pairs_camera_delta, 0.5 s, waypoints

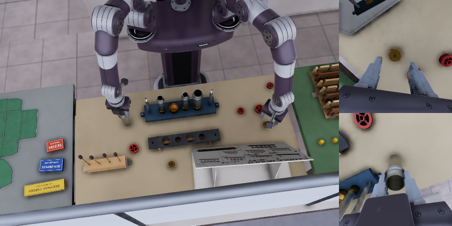R -209 -3 1375, 5 40 92, -99 -11 11, 36. L 449 28 1386, 5 40 92, -79 -55 28, 54. Base. Camera 2162, -5 -40 -91

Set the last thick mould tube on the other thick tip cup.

R: position x=+96 y=-16 z=-132 rotation rx=+1.0 ry=+4.0 rz=+9.5 grip=-10 | L: position x=+0 y=+0 z=+0 | base forward=+0 left=+0 turn_left=+0.0
